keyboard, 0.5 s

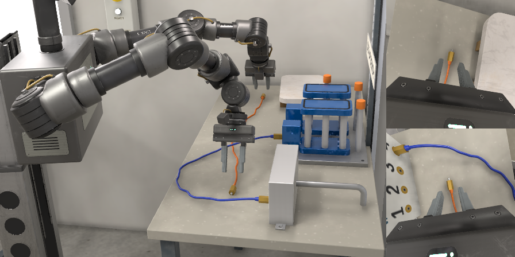R 67 709 1352, -10 89 -45, -98 0 22, 36. L 226 708 2031, 11 89 44, 97 0 -24, 36. Base. Camera 771, -2 40 92, 100 6 0

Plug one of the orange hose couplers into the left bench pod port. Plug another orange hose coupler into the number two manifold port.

R> a4 f35 s17 L> d4 f35 w17 q1
